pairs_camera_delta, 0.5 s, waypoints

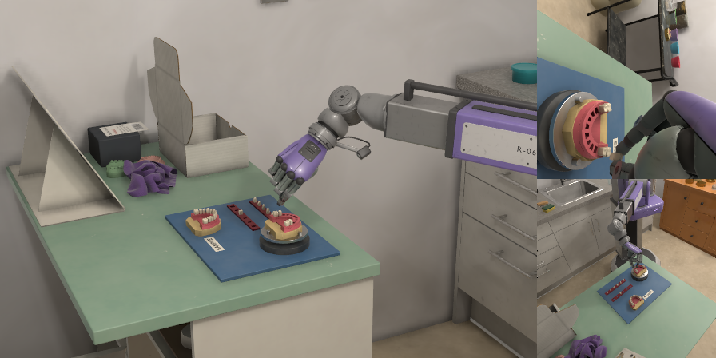R 29 37 1838, -49 68 54, -41 36 -84, 0, tips 15 40 123, 19 59 121, 6 37 87, -9 31 78, -19 32 70. Base. Camera 812, -2 -93 -37

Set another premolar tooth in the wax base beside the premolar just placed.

position x=+4 y=+15 z=+1 rotation rx=+0.0 ry=-3.0 rz=-1.2 thumb thumb_x=+1 thumb_y=+7 thumb_z=-2 index index_x=+0 index_y=-4 index_z=-1 middle middle_x=+0 middle_y=-1 middle_z=-1 ring ring_x=+0 ring_y=+0 ring_z=-1 little little_x=+1 little_y=+1 little_z=+0 | base forward=+0 left=+0 turn_left=+0.0
